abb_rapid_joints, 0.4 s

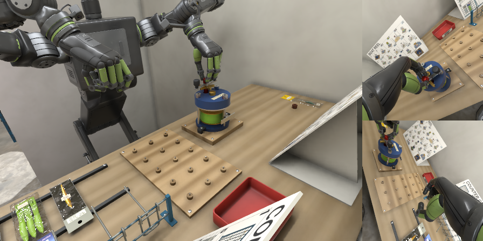R joints 123 56 -106 111 -78 59 -164, 464 -171 233, -1 0 -100, 77 64 0, 13, tips 18 27 106, 18 67 108, 6 43 74, -10 40 66, -22 39 60. L joints 124 48 -112 123 74 -70 77, 457 158 184, 0 1 -100, -100 3 0, 11, tips 17 -34 124, 24 -60 125, 6 -60 124, -10 -40 63, -21 -39 57. Torso joints 358. Base. Camera 920 -343 408, -67 55 -49, 66 75 -7
T_ROB_R: MoveAbsJ [123.4,56.2,-105.9,111.2,-78.0,59.0,-163.9], vmax, fine, tool0;
T_ROB_R: g_MoveTo 13.4;
T_ROB_R: Set_thumb [17.7,26.8,106.4];
T_ROB_R: Set_index [17.5,67.2,108.1];
T_ROB_R: Set_middle [6.4,43.4,74.0];
T_ROB_R: Set_ring [-10.0,40.3,66.1];
T_ROB_R: Set_little [-21.6,38.7,59.7];
T_ROB_L: MoveAbsJ [123.7,47.8,-111.9,123.2,74.3,-70.2,76.6], vmax, fine, tool0;
T_ROB_L: g_MoveTo 11.2;
T_ROB_L: Set_thumb [16.5,-33.7,123.8];
T_ROB_L: Set_index [23.9,-60.2,125.3];
T_ROB_L: Set_middle [6.2,-59.6,124.4];
T_ROB_L: Set_ring [-9.9,-40.4,62.9];
T_ROB_L: Set_little [-20.9,-39.4,56.7];
Set_torso [357.9];
Set_base [0.0,0.0,0.0];

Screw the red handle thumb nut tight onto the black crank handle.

T_ROB_R: MoveAbsJ [123.4,56.1,-105.9,111.0,-78.0,59.1,-164.0], vmax, fine, tool0;
T_ROB_R: g_MoveTo 13.6;
T_ROB_R: Set_thumb [17.6,26.1,106.5];
T_ROB_R: Set_index [17.2,67.7,108.0];
T_ROB_R: Set_middle [6.4,43.7,73.6];
T_ROB_R: Set_ring [-10.0,40.2,65.8];
T_ROB_R: Set_little [-21.2,38.8,59.0];
T_ROB_L: MoveAbsJ [118.2,56.3,-108.1,114.7,96.7,-53.6,15.8], vmax, fine, tool0;
T_ROB_L: g_MoveTo 0.0;
T_ROB_L: Set_thumb [15.5,-47.7,118.8];
T_ROB_L: Set_index [22.5,-52.3,122.7];
T_ROB_L: Set_middle [5.9,-55.0,122.1];
T_ROB_L: Set_ring [-9.9,-40.4,58.2];
T_ROB_L: Set_little [-20.9,-39.7,54.2];
